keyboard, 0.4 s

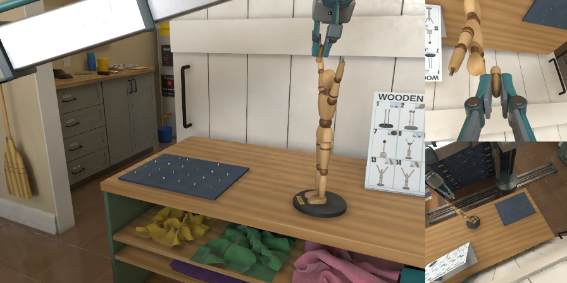R 234 54 832, 2 78 62, -99 -8 13, 9. Base. Camera 474, 0 30 95, 100 2 0

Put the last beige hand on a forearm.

> d34 r26 s31 i3 q6 l3 x9
